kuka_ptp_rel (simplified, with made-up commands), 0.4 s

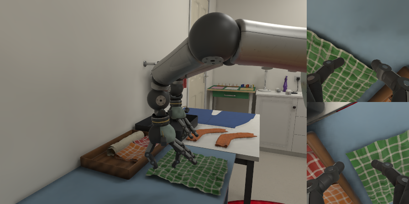R joints 97 11 -117 62 -69 23 -19, 628 -91 84, -8 7 -99, -95 30 10, 47, tips 0 -34 145, 23 102 130, 0 32 146, -23 103 129. L joints 102 36 -116 90 -71 14 -13, 555 230 93, -8 -4 -100, 91 40 -9, 47, tips 0 33 145, 23 -102 129, 0 -32 147, -23 -102 129. Torso joints 707. Camera 283 869 448, 43 -88 -19, -90 -44 0

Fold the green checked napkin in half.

R: PTP_REL {A1 -0.02, A2 0.90, A3 1.86, A4 1.60, A5 -1.09, A6 -1.84, A7 5.81}
R: GRIP(47.3)
L: PTP_REL {A1 0.16, A2 7.26, A3 2.67, A4 12.75, A5 -1.00, A6 -5.50, A7 15.12}
L: GRIP(47.2)
